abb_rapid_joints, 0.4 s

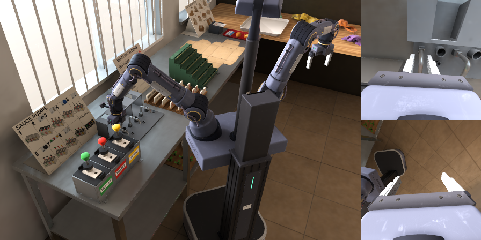R joints 42 -6 -20 87 -11 80 -62, 182 -566 377, 0 0 -100, 0 -100 0, 110. L joints 59 32 6 96 -26 35 10, 318 568 78, 4 4 -100, 71 -71 0, 32. Torso joints 579. Base. Camera -1102 655 1232, 75 -24 -62, -30 -95 0
T_ROB_R: MoveAbsJ [41.8,-5.6,-19.9,87.3,-11.4,80.3,-61.7], vmax, fine, tool0;
T_ROB_R: g_MoveTo 110.0;
T_ROB_L: MoveAbsJ [58.9,32.1,6.5,95.8,-25.9,35.0,9.7], vmax, fine, tool0;
T_ROB_L: g_MoveTo 32.3;
Set_torso [578.6];
Set_base [0.0,0.0,0.0];

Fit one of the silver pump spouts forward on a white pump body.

T_ROB_L: MoveAbsJ [58.9,32.1,6.5,95.8,-25.9,35.1,9.7], vmax, fine, tool0;
T_ROB_L: g_MoveTo 0.3;
